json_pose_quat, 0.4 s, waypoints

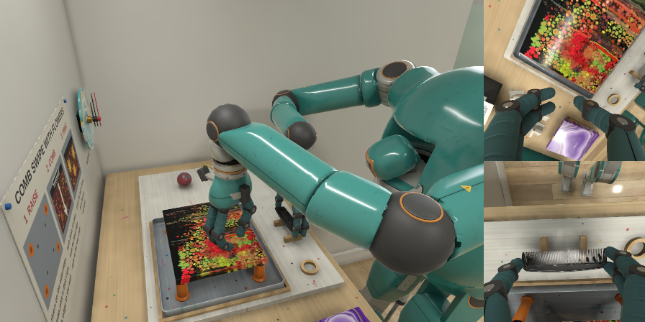R 356 -76 69, 6 2 -100, -21 98 0, 116, tips 0 -68 146, 12 65 147, -12 65 147. L 522 120 181, -2 -2 -100, -77 -64 3, 25, tips 0 22 145, 12 -21 146, -12 -20 146. Base. Camera 558 630 613, -9 -88 -46, -99 10 1
{"right": {"position": [0.356, -0.076, 0.069], "rotation": [0.030, -0.108, 0.994, 0.005], "gripper": 0.116, "thumb": [0.000, -0.068, 0.146], "index": [0.012, 0.065, 0.147], "middle": [-0.012, 0.065, 0.147]}, "left": {"position": [0.522, 0.120, 0.181], "rotation": [0.014, 0.906, -0.424, -0.005], "gripper": 0.025, "thumb": [0.000, 0.022, 0.145], "index": [0.012, -0.021, 0.146], "middle": [-0.012, -0.020, 0.146]}, "base": [0.000, 0.000, 0.000]}

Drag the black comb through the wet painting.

{"right": {"position": [0.379, -0.065, 0.142], "rotation": [0.258, -0.130, 0.956, 0.050], "gripper": 0.101, "thumb": [0.000, -0.053, 0.149], "index": [0.012, 0.055, 0.149], "middle": [-0.012, 0.053, 0.149]}, "left": {"position": [0.525, 0.062, 0.194], "rotation": [0.069, 0.871, -0.484, -0.045], "gripper": 0.026, "index": [0.012, -0.022, 0.147], "middle": [-0.012, -0.021, 0.146]}}
